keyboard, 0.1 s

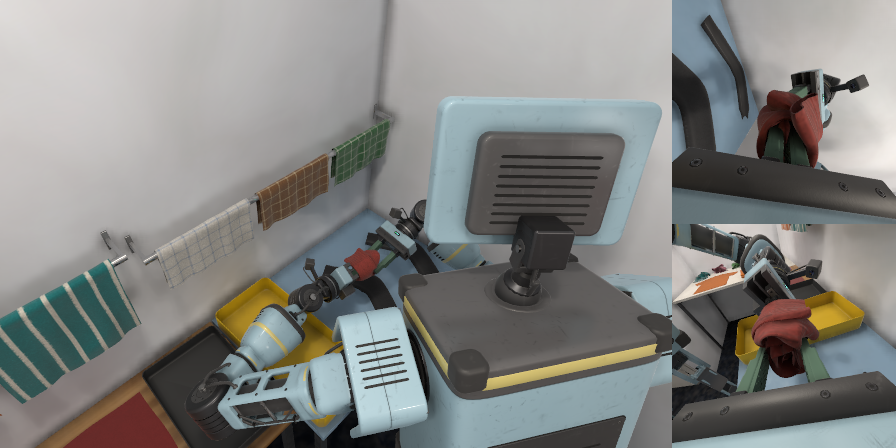R 118 886 755, -72 38 -58, -63 0 78, 39. L 100 886 742, 75 14 64, 36 -91 -21, 4. Base. Camera 1099, 2 70 72, 100 -2 0

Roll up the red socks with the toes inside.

R> x3 L> z10
